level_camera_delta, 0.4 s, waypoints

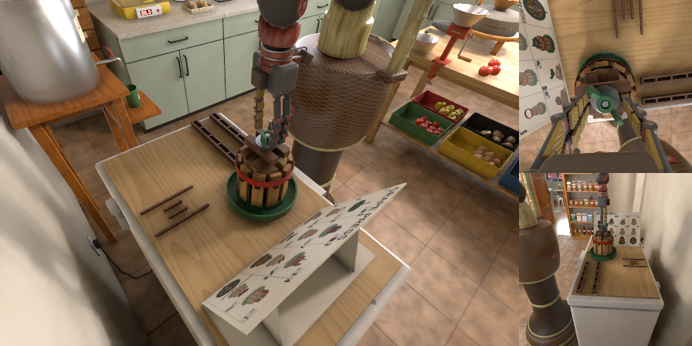R 45 410 525, 0 100 0, -58 0 81, 62. Base. Camera 674, 4 73 68, 100 -6 0

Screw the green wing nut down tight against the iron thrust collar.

R521435537500500500500 B500500500
